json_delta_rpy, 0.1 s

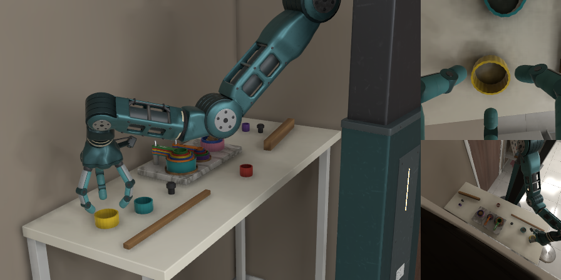R 371 408 59, 0 0 -100, -86 51 0, 65, tips 0 -41 153, 35 20 153, -36 21 153. Base. Camera -588 1151 590, 62 -72 -31, -77 -64 -3

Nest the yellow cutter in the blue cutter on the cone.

{"arm": {"position": {"x": 0.4, "y": 0.8, "z": -6.6}}}
